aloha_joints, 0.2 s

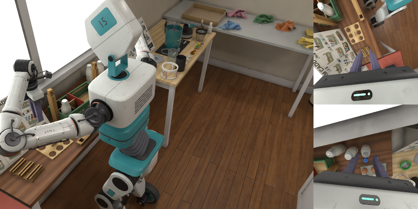R joints 109 51 -120 42 -71 90 8, 540 -551 192, 0 0 -100, -34 -94 0, 54. L joints 119 68 -80 123 -60 113 -44, 310 290 323, 0 0 -100, -96 28 0, 26. Torso joints 361. Base. Camera -527 883 1184, 31 -70 -64, -89 -45 6
[2.070, 1.186, -1.402, 2.138, -1.043, 1.978, -0.771, 0.20, 1.908, 0.886, -2.087, 0.731, -1.243, 1.569, 0.134, 0.42, 0.361, 0.000, 0.000, 0.000]

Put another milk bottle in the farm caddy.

[2.069, 1.186, -1.402, 2.138, -1.042, 1.978, -0.771, 0.20, 1.912, 0.893, -2.089, 0.749, -1.249, 1.560, 0.144, 0.42, 0.361, 0.000, 0.000, 0.000]
